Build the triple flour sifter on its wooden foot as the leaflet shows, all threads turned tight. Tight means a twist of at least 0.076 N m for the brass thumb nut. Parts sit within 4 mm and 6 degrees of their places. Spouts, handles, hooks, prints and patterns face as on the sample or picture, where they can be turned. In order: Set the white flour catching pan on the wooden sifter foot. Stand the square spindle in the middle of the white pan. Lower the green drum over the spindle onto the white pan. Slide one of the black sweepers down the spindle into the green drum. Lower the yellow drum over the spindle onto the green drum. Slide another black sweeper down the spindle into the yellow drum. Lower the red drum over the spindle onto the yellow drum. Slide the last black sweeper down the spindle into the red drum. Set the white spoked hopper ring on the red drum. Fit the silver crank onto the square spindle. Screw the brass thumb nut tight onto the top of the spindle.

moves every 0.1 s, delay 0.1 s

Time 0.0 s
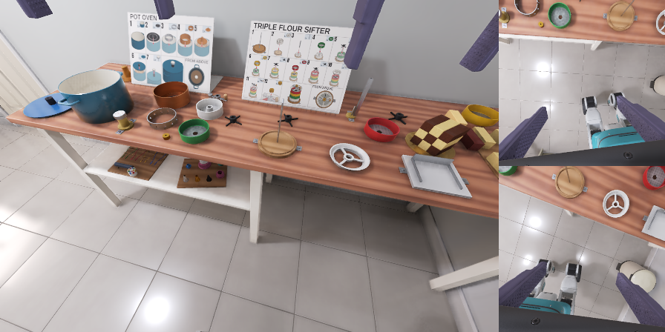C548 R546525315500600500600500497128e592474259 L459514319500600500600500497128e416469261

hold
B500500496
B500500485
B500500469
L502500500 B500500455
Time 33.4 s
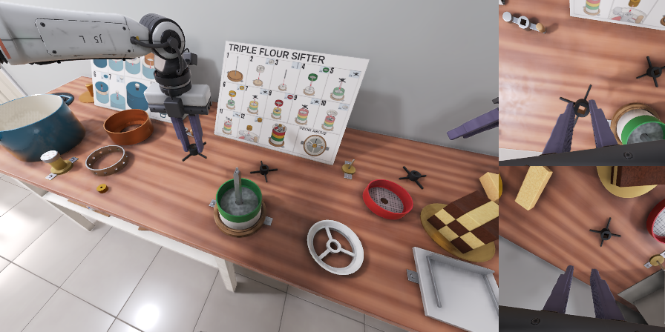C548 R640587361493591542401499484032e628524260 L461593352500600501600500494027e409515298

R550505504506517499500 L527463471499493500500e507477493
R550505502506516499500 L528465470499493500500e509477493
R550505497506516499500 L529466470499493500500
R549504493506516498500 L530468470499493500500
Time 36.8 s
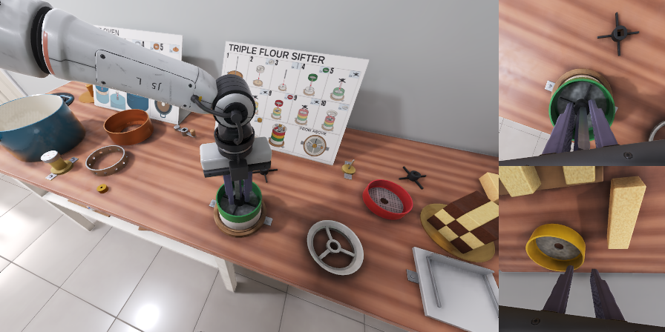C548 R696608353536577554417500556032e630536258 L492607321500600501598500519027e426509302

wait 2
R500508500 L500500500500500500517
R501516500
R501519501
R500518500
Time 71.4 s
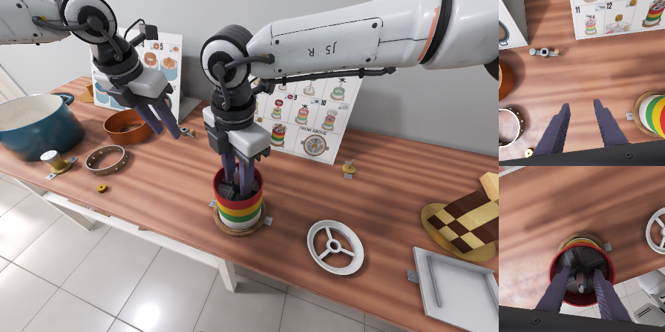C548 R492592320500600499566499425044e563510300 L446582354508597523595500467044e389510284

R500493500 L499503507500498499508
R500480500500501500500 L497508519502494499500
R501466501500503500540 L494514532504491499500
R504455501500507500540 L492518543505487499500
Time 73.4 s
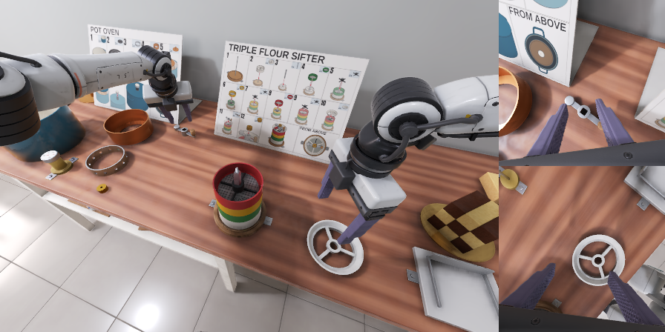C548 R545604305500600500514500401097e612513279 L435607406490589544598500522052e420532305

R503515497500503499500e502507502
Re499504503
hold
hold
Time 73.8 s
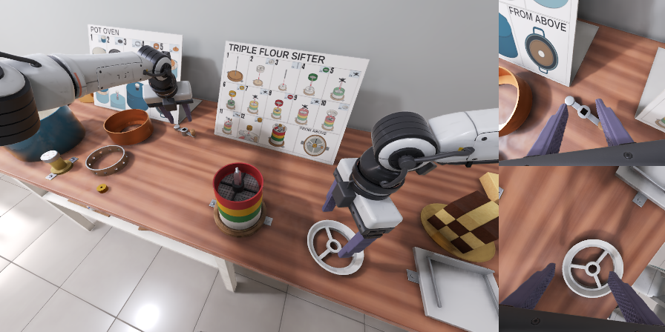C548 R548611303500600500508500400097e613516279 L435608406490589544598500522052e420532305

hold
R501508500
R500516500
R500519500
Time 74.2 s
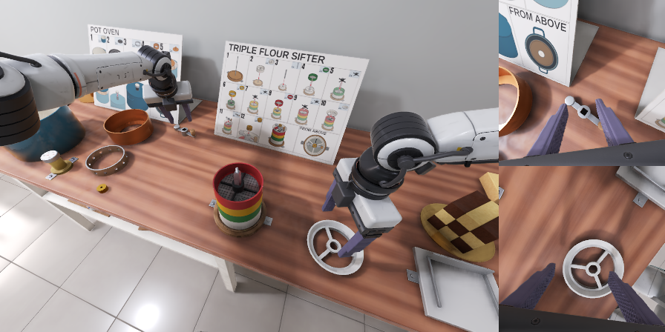C548 R548613303500600500508500400097e613517279 L435607406490589544598500522052e420532305

R500518500
R500514500
R500508500
R500503500
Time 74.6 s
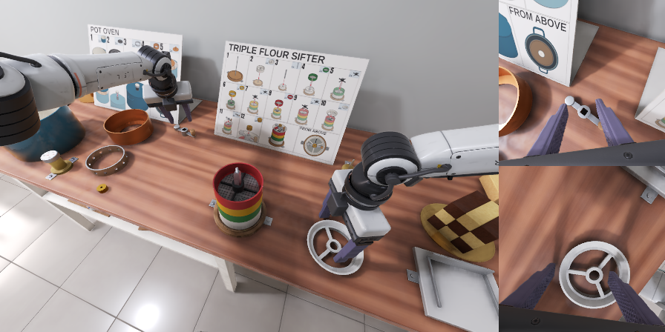C548 R548620303500600500508500400097e612520281 L435608406490589544598500522052e420532305

R500501500
hold
R500500500500500500477
hold
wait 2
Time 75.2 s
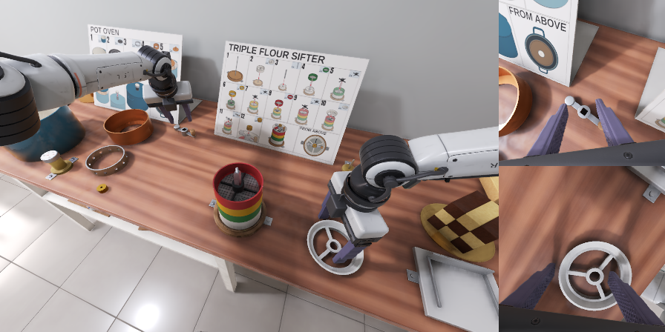C548 R548621303500600500508500400097e612521281 L435608406490589544598500522052e420532305

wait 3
R500500500500500500495
hold
hold
R500488500500499500500
R499474501500497500500e504484492
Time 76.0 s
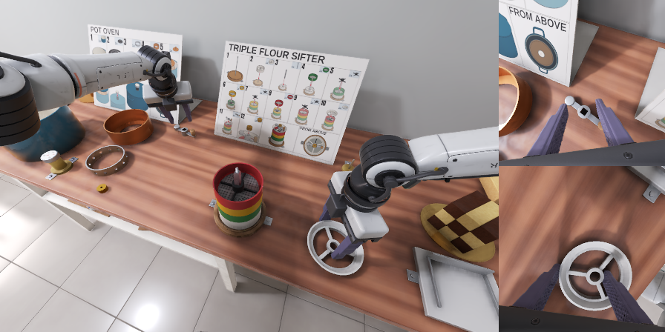C548 R548621303500600500508500400078e612521281 L435608406490589544598500522052e420532305

R497460501500494500500
R495452501500491500500
R491449503500490500500
R487449505499490500500
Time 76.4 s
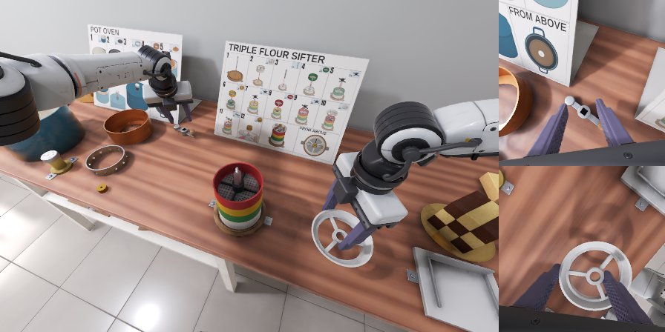C548 R546605303500600501517501401078e613513277 L435608406490589544598500522052e420532305

R481452508499490500500e484476503
R475455510500490500500 L500500500
R469460512500490500500
R464465514500490500500
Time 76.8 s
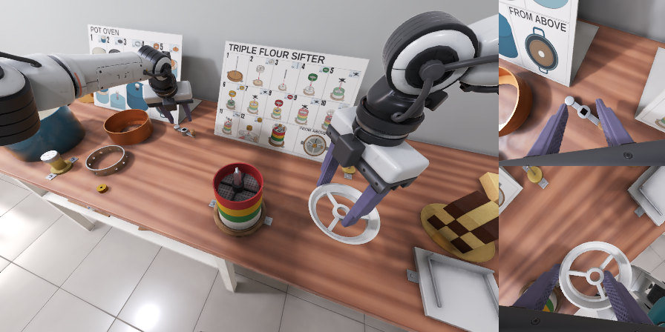C548 R539584306500600500531500405078e607504278 L435608406490589544598500522052e420532305

R459472516500491500500
R455477517500491500500
R453482518500490500500e455491518
R453486518501490500500e453493516
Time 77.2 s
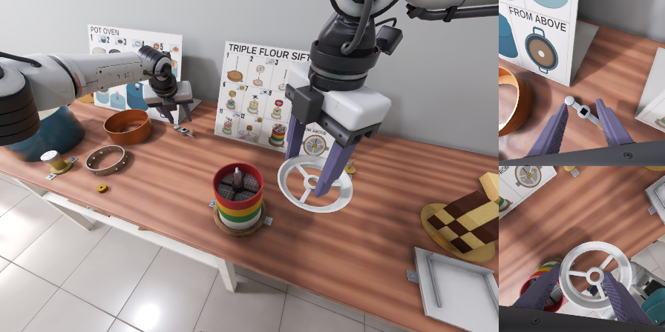C548 R521571313500600499545499411078e591498286 L435608405490589544598500522052e420532305

R452489519501490501500e453498514
R452492519501490501500
R454498518501491501500
R460504515501492500500
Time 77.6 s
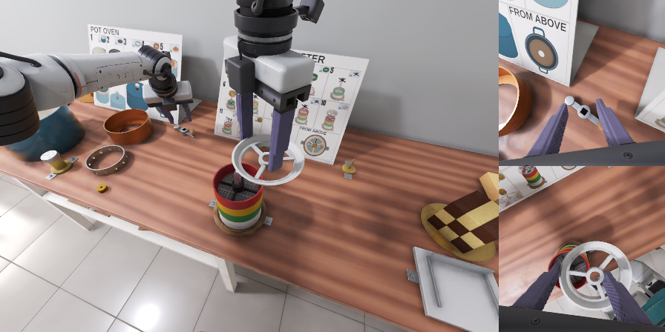C548 R500565320501600499558499419078e569497292 L435607405490589544598500522052e420532305

R475511510501494500500
R488513506501496501500
R497509503
hold
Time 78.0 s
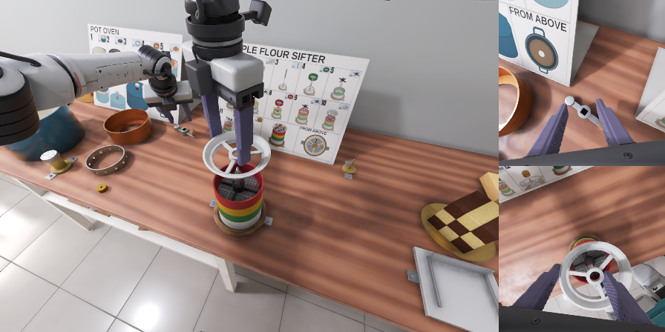C548 R488569325501600500566500425078e557501295 L435607405490589544598500522052e420532305

hold
hold
R500508500
R500516500
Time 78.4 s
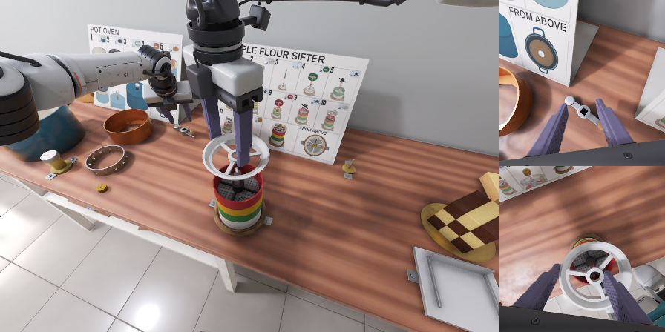C548 R488570325500600500566500425078e557501296 L435607406490589544598500522052e420532305

R500519500
R500518500
R500518499
R500519499
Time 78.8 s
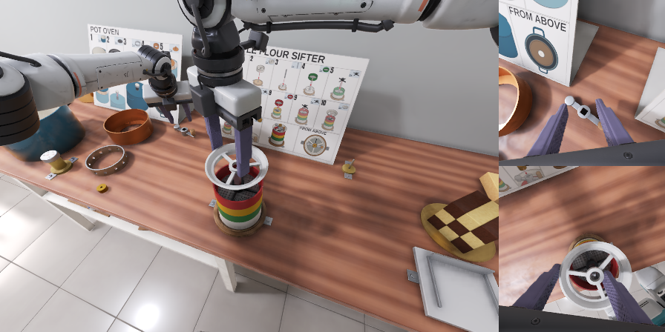C548 R488578325500600500566500425078e557504297 L435607405490589544598500522052e420532305

R500519500
R500517500e498504502
R500514500
R500510500
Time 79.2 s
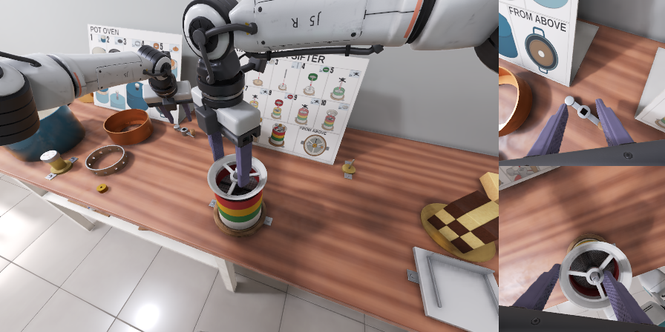C548 R488587325500600500566500425078e557508298 L435607405490589544598500522052e420532305

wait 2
R500500500
hold
R500500500500500500514 L500501500
L500509500
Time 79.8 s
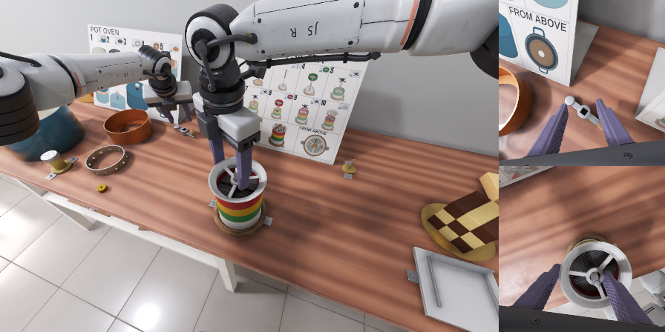C548 R488588325500600500566500425078e557508299 L435607405490589544598500522052e420532305

L501517501
L501521501
L500519500
L500515500
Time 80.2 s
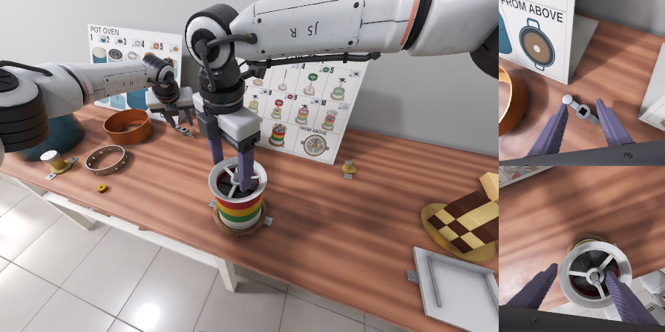C548 R488588325500600500566500425093e557508299 L435613406490589544598500522052e421535306

L500510500
hold
L500501500
L500500500500500500471
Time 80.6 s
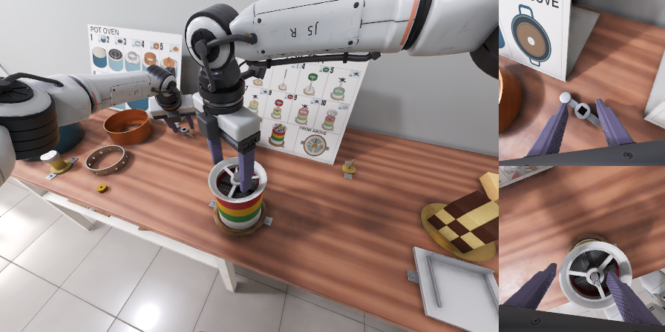C548 R488588325500600500566500425092e557508299 L435618406490589544598500522052e422538306

hold
hold
hold
hold
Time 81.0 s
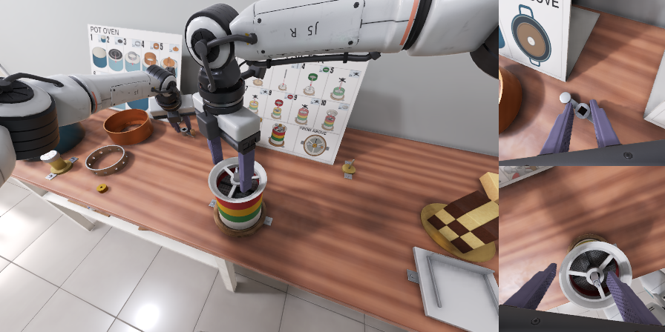C548 R488588325500600500566500425092e557508299 L435618406490589544598500522027e422538306

hold
hold
L500500500500500500495
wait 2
R501487500500499500500 L501488499
R502473501500498500500 L503474496500499500500
R510463506500494500500 L509463486500498500500
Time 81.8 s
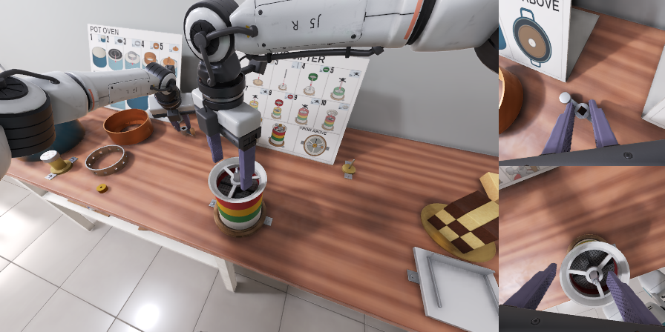C548 R488584325500600500567500425092e557507298 L435615405490589544598500522028e421537306

R521460511500490500500 L516461475500498500500e483460492
R532464516500488500500 L520463468499497500500
R540472520500487500500 L523467463499497500500
R545480522500487500500 L525471461499497500500
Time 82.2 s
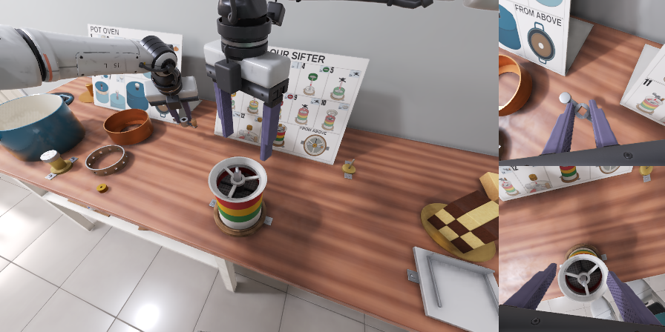C548 R498568331500600500577500436092e564502296 L443599394488589544597500526028e415521302

R546485524500488499500 L526473460499497500500
R547489524500488499500e523501496 L526474460499497500500
R547492524500488500500e522501496 L526475460499497500500
R545494523500489500500 L527475460499497500500
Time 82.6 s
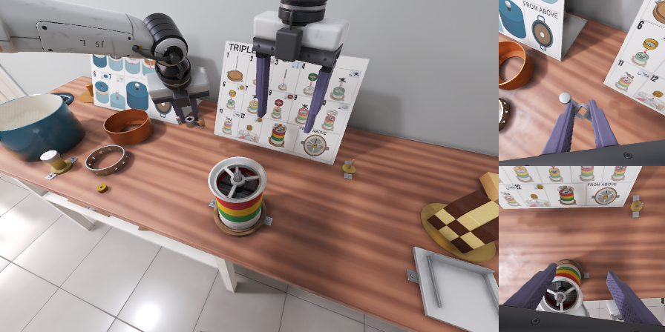C548 R518562341500600500588500452092e575503294 L454587377486589544595500530028e412509297

R541495520500490499500 L528475459499497500500
R530496515500492499500 L527475459499497500500
R519497510501495499500 L526475459500497500500e510477489
R509499505 L527475459500497499500e513477489
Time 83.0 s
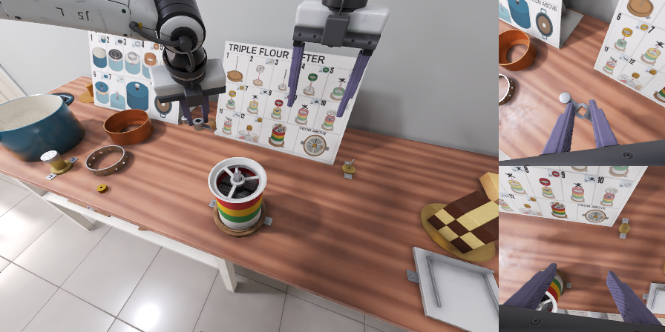C548 R534560349500600500594500465092e583505293 L467575358484589543594500534028e415496292

R503500501500499500500 L527475459499497500500e514478490
L528476459499497500500e516480490
L528478459e518481490
L528481458500498500500e520482490
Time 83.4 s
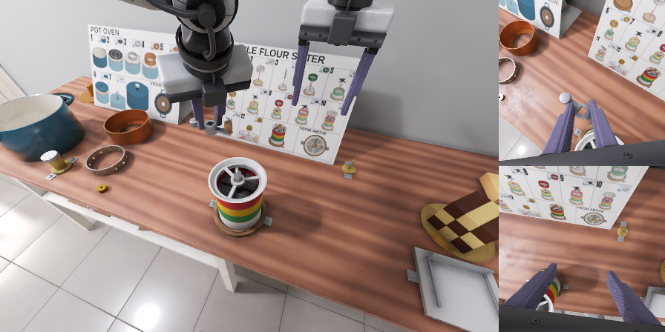C548 R535560350500600500594500466092e583505293 L477566342483589542592500538028e420489288

L528486458499497500500e522484490
R500500500 L525498462499497500500e523489493
L521509469
L513515481500498499500
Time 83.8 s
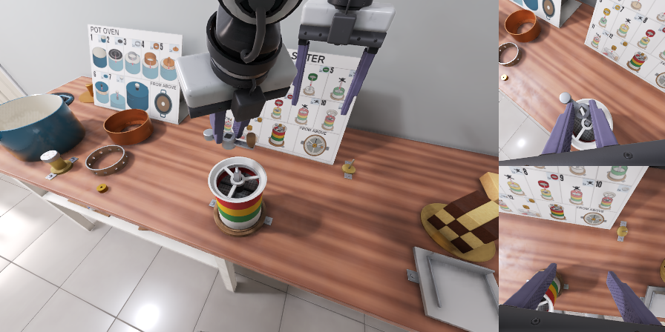C548 R535560350500600500594500465092e583505293 L488562326481589542591500542028e429482284

L505515492
L501510498
hold
hold
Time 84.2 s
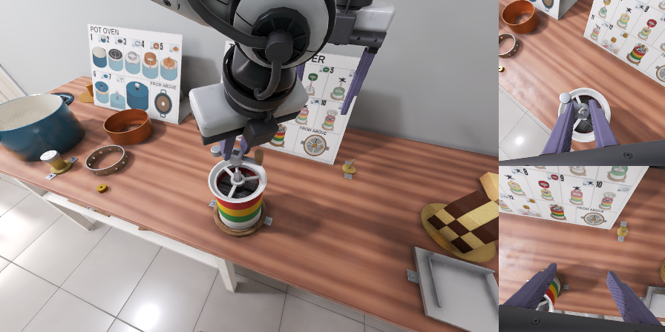C548 R535560350500600500594500465092e583505293 L491567322481589541590499543028e433482285

hold
L500507500500499500500
L500515500
L500519500
L500519500500500499500
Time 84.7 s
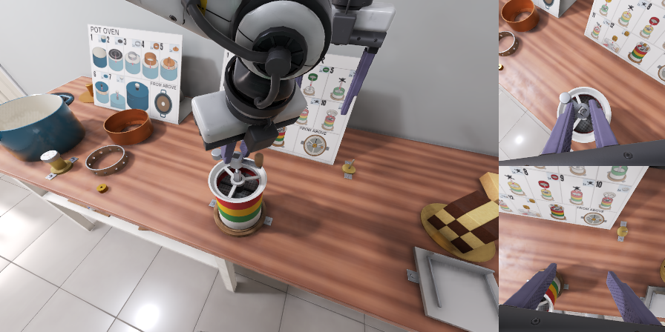C548 R535560350500600500594500465092e583505293 L491570322481589541590499544028e434483286

L500518499
L500517499
L500514500
L500510500e506501501
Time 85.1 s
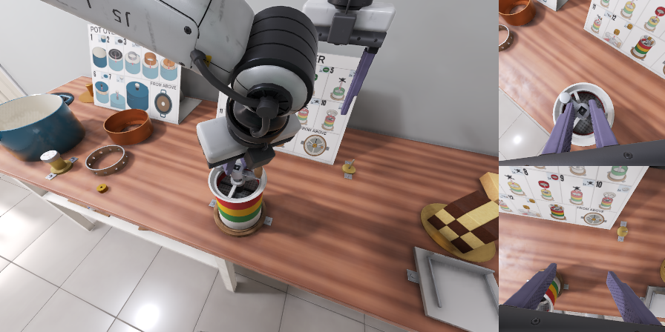C548 R535560350500600500594500465092e583505293 L491579322481589541590499544028e436486289

L500505500
L500501500
L500500500
hold
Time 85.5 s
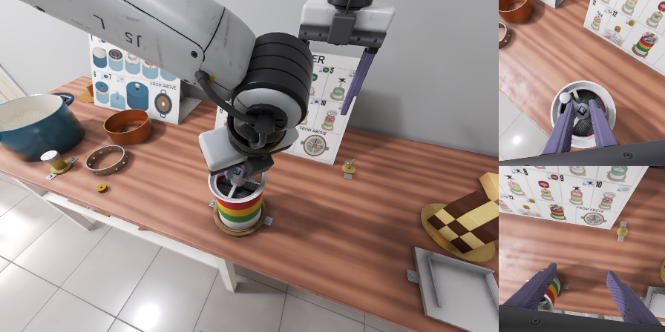C548 R535560350500600500594500465092e583505293 L491582322482589541590499544028e437487289

L500500500500500500517
hold
hold
hold
L500498500
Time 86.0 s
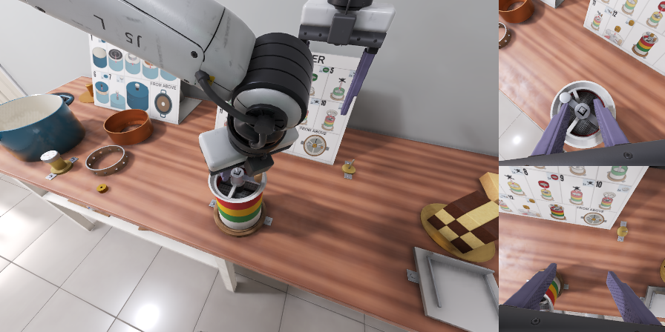C548 R535560350500600500594500465092e583505293 L491582322482589541590499544045e437487289

L500486500
L499473500500498500504
L494465501499492499500
L487464504497486499500
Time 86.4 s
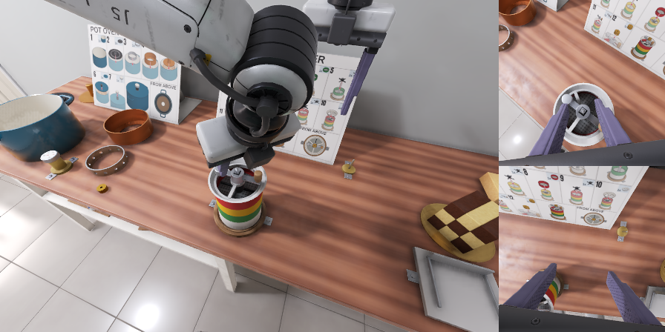C548 R535560350500600500594500465092e583505293 L491576322481589541589498545049e435485288

L476473509496483498500
L466487513496482497500
L461499515496481497500e476504499
L461508516496481497500e478506501
